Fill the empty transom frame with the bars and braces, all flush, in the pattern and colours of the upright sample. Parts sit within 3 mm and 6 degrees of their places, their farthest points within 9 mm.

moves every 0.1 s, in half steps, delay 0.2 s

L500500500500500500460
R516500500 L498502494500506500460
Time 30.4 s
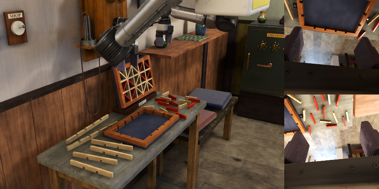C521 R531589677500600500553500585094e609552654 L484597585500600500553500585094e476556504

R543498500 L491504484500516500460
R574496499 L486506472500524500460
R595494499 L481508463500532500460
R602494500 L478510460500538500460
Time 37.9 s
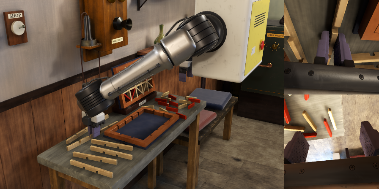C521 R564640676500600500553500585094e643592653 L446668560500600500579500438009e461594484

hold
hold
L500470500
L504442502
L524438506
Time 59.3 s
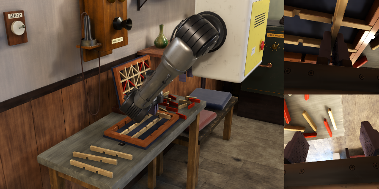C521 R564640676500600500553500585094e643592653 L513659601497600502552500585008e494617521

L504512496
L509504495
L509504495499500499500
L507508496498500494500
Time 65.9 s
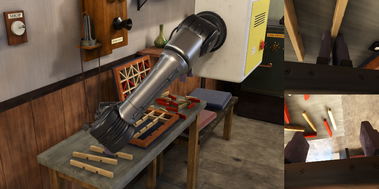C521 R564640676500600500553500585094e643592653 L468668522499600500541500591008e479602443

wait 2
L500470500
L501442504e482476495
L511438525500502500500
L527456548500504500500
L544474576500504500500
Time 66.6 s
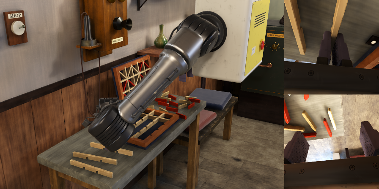C521 R564640676500600500553500585094e643592653 L468662522499600500541500591008e477600443

L553488592500506500500
L555496598501506501500
L554500597501504501500
L557500597501504501500
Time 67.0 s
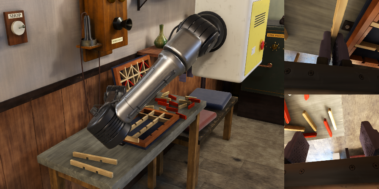C521 R564640676500600500553500585094e643592653 L476655536499600500544500590008e476605455

L557500597501506501500e512528601
L555500598501506501500e514522603
L554500597501506501500e521520602
L557500597503506500500e525516601
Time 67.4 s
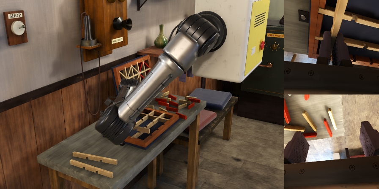C521 R564640676500600500553500585094e643592653 L488655557498600501547500588008e478613476

L557502594
L547508584501504501500
L537514566501504501500
L523516541
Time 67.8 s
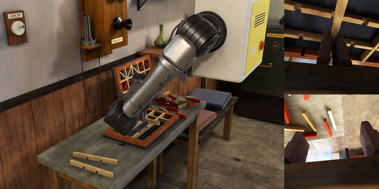C521 R564640676500600500553500585094e643592653 L499656578498600502550500586008e483617497

L512516519500502500500
L504512504
hold
hold
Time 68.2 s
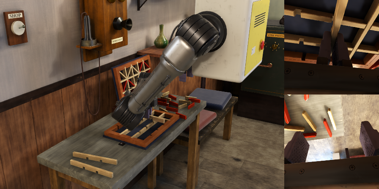C521 R564640676500600500553500585094e643592653 L505659588497600502552500585008e488618508

hold
L500506500
L500512500
L504510496501500499500
L507504493
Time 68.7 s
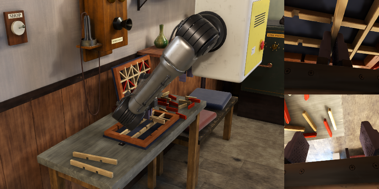C521 R564640676500600500553500585094e643592653 L505660588497600502552500585008e488618508

L509504495497500497500
L506508498495500494500
L504512499
L501516499
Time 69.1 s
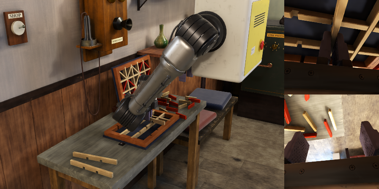C521 R564640677500600500553500585094e643592653 L506661588498600502552499585008e489618507

L500522500
L501524499
L502528493
L502526490499500499500
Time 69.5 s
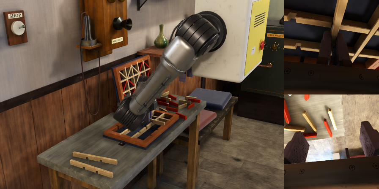C521 R564640676500600500553500585094e643592653 L505664588500600500552500585008e490619507

L502514493
L501502499
hold
L500500500
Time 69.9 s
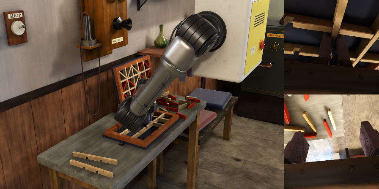C521 R564640677500600500553500585094e643592653 L505666588500600501552499585008e490619507

hold
hold
L500500500500500500524
hold
hold
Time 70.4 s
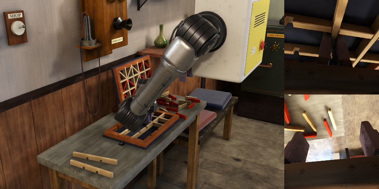C521 R564640676500600500553500585094e643592653 L505666588500600500552500585008e490619507

hold
hold
hold
hold
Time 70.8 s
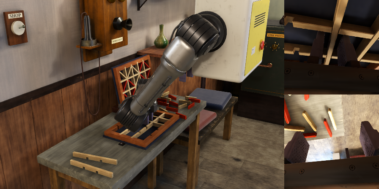C521 R564640676500600500553500585094e643592653 L505666588500600500552500585031e490619507

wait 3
L500474500
L499452496e480488499
L482454473500498500500
L462474448500496500500
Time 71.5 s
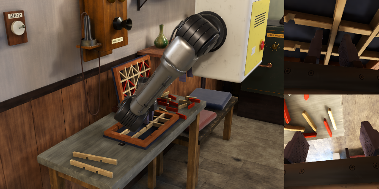C521 R564640676500600500553500585094e643592653 L506663588500600501552500585032e490619507

L448490423499494499500
L440498411499494499500
L437500408500494500500
L437500411500492500500
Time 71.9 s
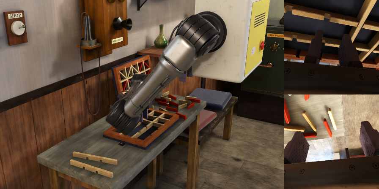C521 R564640676500600500553500585094e643592653 L497657575500600500550500587032e484617498

L439502410500492500500e475474405
L437500408499494501500
L437500408499494501500
L437500411500492500500
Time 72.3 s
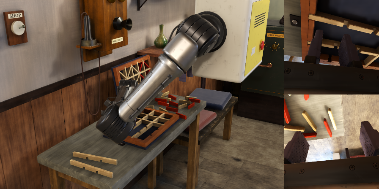C521 R564640676500600500553500585094e643592653 L484658556500600501545499589032e478614477

L439502410499492499500
L437500408500494500500
L436500410500494500500
L439500413500492500500
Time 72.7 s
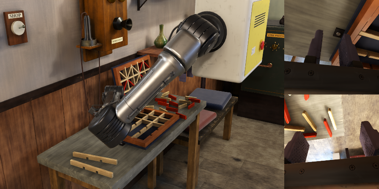C521 R564640676500600500553500585094e643592653 L471658537500600500540500592032e475606458

L443502417500492500500
L449502425499494501500e500456446
L460504442499496501500
L472506463
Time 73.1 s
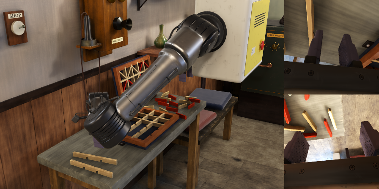C521 R564640676500600500553500585094e643592653 L458658518500600500536500593032e476597441

L488504484500498500500
L498502494
hold
L500500500
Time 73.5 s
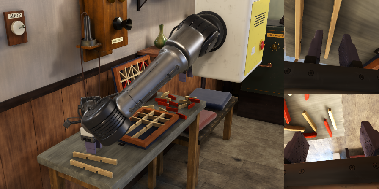C521 R564640676500600500553500585094e643592653 L453658511500600500534500594032e476592436

L500504500500500500493
L499522501
L497542503
L498546504
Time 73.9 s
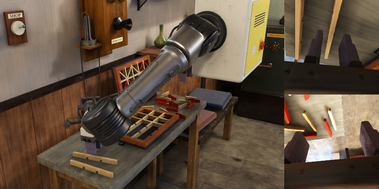C521 R564640676500600500553500585094e643592653 L453659511500600500534500594030e476592436

L500536503
L500520500
hold
hold
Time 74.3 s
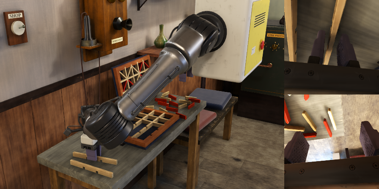C521 R564640676500600500553500585094e643592653 L453668512500600500534500594025e477596438

hold
L500500500500500500475
hold
hold
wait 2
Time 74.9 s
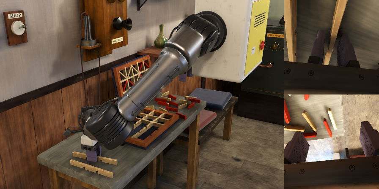C521 R564640676500600500553500585094e643592653 L453668512500600500534500594025e477596438

hold
hold
hold
hold
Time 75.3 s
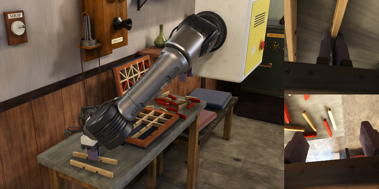C521 R564640676500600500553500585094e643592653 L453668512500600500534500594008e477596438

hold
L500470500
L503442503
L514438522500502500500
L531454547500504500500
L549474574500508500500
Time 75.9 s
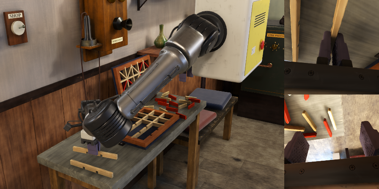C521 R564640676500600500553500585094e643592653 L453660512499600500534500594008e477594437

L563488589500508500500
L565496595501508501500e493544576
L567500593501508501500e497542581
L564500593500508500500
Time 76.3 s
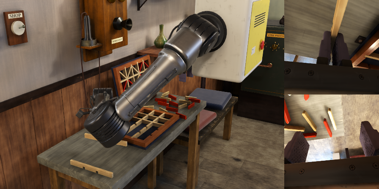C521 R564640676500600500553500585094e643592653 L464655528499600500539500592008e475599445

L567500593500508500500
L565500595501510501500
L567502593501510501500
L565502592501508501500
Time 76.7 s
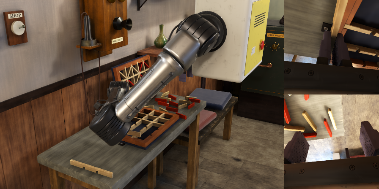C521 R564640676500600500553500585094e643592653 L478655548499600501544500590008e475608464

L564502590501508501500
L556508581501508501500e519516585
L546514566501506501500
L527516540500504500500
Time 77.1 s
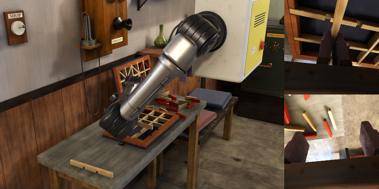C521 R564640676500600500553500585094e643592653 L492656568497600501550500587008e480615484

L515516516
L504510504
hold
hold
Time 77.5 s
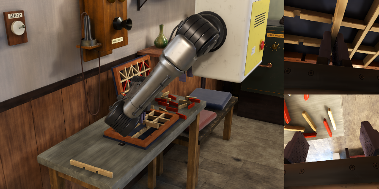C521 R564640676500600500553500585094e643592653 L497659575497600501552500585008e483617494

hold
L500508497
L500516497503502500500
L504512496
L509504495500500500500
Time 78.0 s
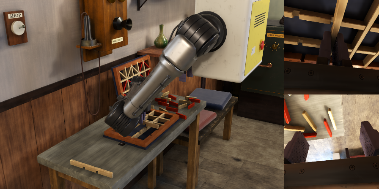C521 R564640676500600500553500585094e643592653 L497660575497600502552500585008e483617494

L509506495497500497500
L509510495496500493500
L504512496
L501516499
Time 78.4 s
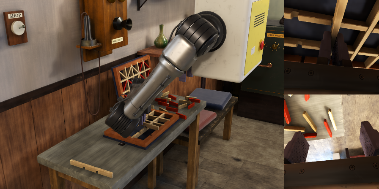C521 R564640677500600500553500585094e643592653 L497661575498600502552499585008e484618493

L500522500
L501526499497500500500
L502528493
L504528489
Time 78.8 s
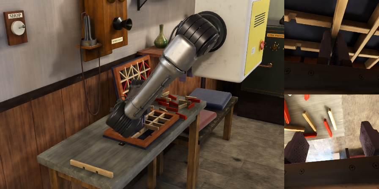C521 R564640676500600500553500585094e643592653 L497663575500600501552499585008e484618494

L502516493
L501504499
L500502500
hold
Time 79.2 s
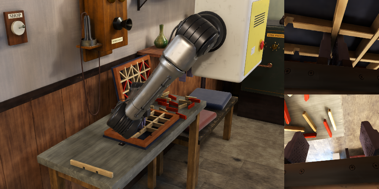C521 R564640677500600500553500585094e643592653 L498666575500600501552499585008e485619493

hold
L500502500500502500524
hold
hold
L500502500500500500500
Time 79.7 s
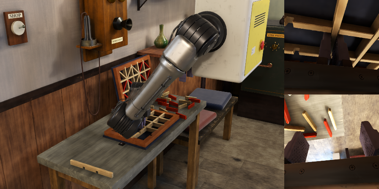C521 R564640676500600500553500585094e643592653 L498666575500600500553500585008e485619494

L500500500
hold
hold
hold
